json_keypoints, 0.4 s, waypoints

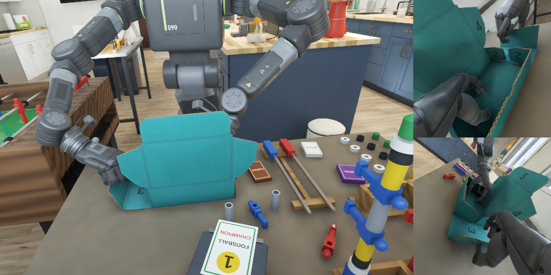R 575 -92 39, 7 25 -96, 8 96 26, 22, tips 17 21 106, 17 73 108, 6 44 74, -10 40 66, -21 39 60. L 516 113 19, -3 -15 -99, -94 35 -3, 43, tips 14 -19 124, 24 -74 125, 7 -80 126, -10 -40 66, -22 -39 59. Base. Camera 1056 201 450, -87 -12 -48, -11 99 -5
{"right": {"points": [565.8, -121.9, 154.3, 572.8, -111.9, 33.1, 576.2, -71.3, 43.9], "thumb": [16.8, 21.1, 106.0], "index": [16.6, 72.5, 107.6], "middle": [6.5, 43.9, 74.2], "ring": [-9.9, 40.0, 66.0], "little": [-21.4, 38.8, 59.8]}, "left": {"points": [519.4, 131.0, 137.2, 486.5, 123.7, 17.8, 545.9, 101.9, 19.6], "thumb": [14.4, -19.0, 124.3], "index": [23.5, -74.1, 125.1], "middle": [6.6, -80.4, 125.7], "ring": [-9.8, -39.8, 66.4], "little": [-21.5, -39.3, 59.1]}, "base": [0.0, 0.0, 0.000]}

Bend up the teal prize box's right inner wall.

{"right": {"points": [567.2, -125.7, 152.1, 574.3, -110.0, 32.4, 576.2, -80.4, 40.3], "thumb": [17.2, 30.7, 104.0], "index": [18.2, 63.2, 104.5], "middle": [6.5, 43.9, 71.7], "ring": [-9.9, 40.1, 63.6], "little": [-20.9, 39.3, 57.3]}, "left": {"points": [518.9, 131.7, 125.9, 492.3, 121.3, 7.4, 533.2, 106.3, 7.5], "thumb": [15.9, -33.8, 122.0], "index": [23.0, -68.5, 124.1], "middle": [5.7, -72.8, 124.3], "ring": [-9.8, -40.3, 64.0], "little": [-20.5, -39.3, 56.1]}, "base": [-0.2, 0.1, 0.001]}
